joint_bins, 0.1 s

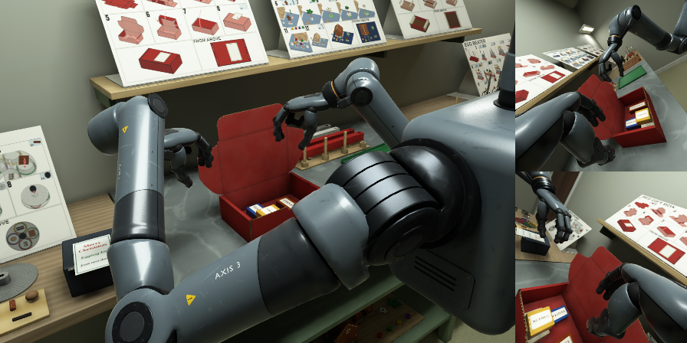R joints 31 16 -21 125 26 -87 17, 559 -23 212, 23 22 -95, 80 51 31, 42, tips 17 15 124, 26 75 125, 6 74 125, -13 40 66. L joints 22 56 3 112 100 -75 -33, 556 233 203, 16 -32 -94, -39 85 -35, 45, tips 17 -16 124, 26 -78 125, 6 -78 125, -13 -40 67. Torso joints 636. Base. Camera -172 525 555, 77 -47 -42, -54 -84 -5

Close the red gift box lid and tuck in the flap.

136 126 127 124 123 121 136 91 128 129 128 128 127 128 128 126 128 128 128 128 128 128 128 128 128 128 128 121 128 128 128 128 128 128 128 128 128 128 128 128 128 128 128 128
